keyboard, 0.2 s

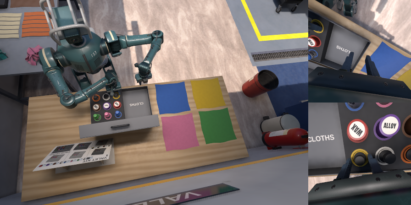R -192 1203 462, 6 98 -20, -95 -1 -30, 48. L 24 1082 519, 0 100 -2, 91 1 40, 36. Base. Camera 1287, 9 94 32, 99 -10 0

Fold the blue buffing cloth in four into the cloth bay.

R> a1 r24 w2
